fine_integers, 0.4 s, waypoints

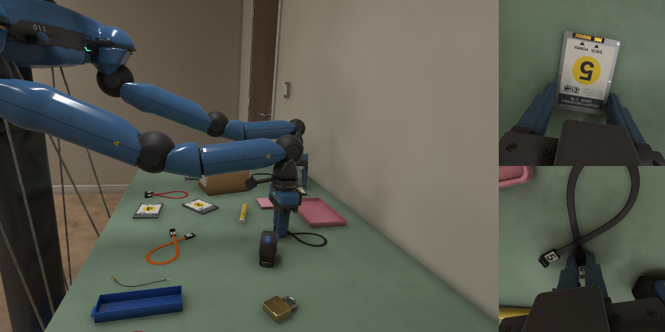R 677 30 12, -1 -1 -100, 42 -91 0, 13. L 689 435 16, 7 -27 -96, -97 -26 0, 69. Base. Camera 728 -692 384, -19 95 -26, 98 21 5
67677,3013,1223,30629,6763,-248,1269,68906,43531,1566,23433,-18002,3342,6888,0,0,0

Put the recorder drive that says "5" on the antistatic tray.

67696,3007,10247,30612,6760,-312,0,68904,43530,10808,23425,-17993,3325,5938,1,9,2
